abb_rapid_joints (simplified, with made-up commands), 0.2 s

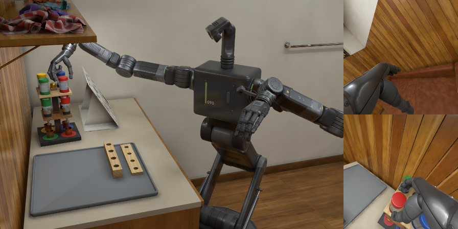R joints 100 80 -48 47 83 -92 -3, 399 -700 1149, 16 35 -92, 91 -41 0, 61, tips 15 8 124, 24 84 125, 6 85 125, -10 40 63, -21 39 56. L joints 76 70 -46 128 49 -75 53, 496 287 1136, 50 0 -87, -87 0 -50, 96, tips 15 12 123, 21 -106 124, 4 -106 125, -13 -107 122, -28 -104 102. Torso joints 266. Base. Camera 1565 671 1665, -78 -49 -38, -54 84 1
T_ROB_R: MoveAbsJ [100.2,80.3,-48.1,46.9,82.9,-91.9,-3.0], v10, fine, tool0;
T_ROB_R: g_MoveTo 61.1;
T_ROB_R: Set_thumb [14.8,8.4,124.4];
T_ROB_R: Set_index [23.9,84.3,125.1];
T_ROB_R: Set_middle [5.9,84.8,124.8];
T_ROB_R: Set_ring [-9.6,40.2,63.3];
T_ROB_R: Set_little [-21.4,39.3,56.3];
T_ROB_L: MoveAbsJ [76.0,69.9,-45.6,128.2,48.7,-75.1,53.2], v10, fine, tool0;
T_ROB_L: g_MoveTo 96.0;
T_ROB_L: Set_thumb [15.1,12.0,123.1];
T_ROB_L: Set_index [21.1,-105.7,124.2];
T_ROB_L: Set_middle [4.0,-106.2,125.3];
T_ROB_L: Set_ring [-12.5,-106.9,121.5];
T_ROB_L: Set_little [-28.1,-104.4,102.2];
Set_torso [266.1];
Set_base [0.0,0.0,0.0];

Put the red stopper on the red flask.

T_ROB_R: MoveAbsJ [104.5,77.8,-47.4,45.1,78.7,-94.7,-2.9], v100, fine, tool0;
T_ROB_R: g_MoveTo 75.5;
T_ROB_R: Set_thumb [14.8,-0.6,124.4];
T_ROB_R: Set_index [23.9,94.3,125.1];
T_ROB_R: Set_middle [6.0,93.8,124.8];
T_ROB_R: Set_ring [-9.7,40.3,64.4];
T_ROB_R: Set_little [-21.3,39.5,57.7];
T_ROB_L: MoveAbsJ [76.0,70.0,-45.6,128.1,48.7,-75.0,53.2], v10, fine, tool0;
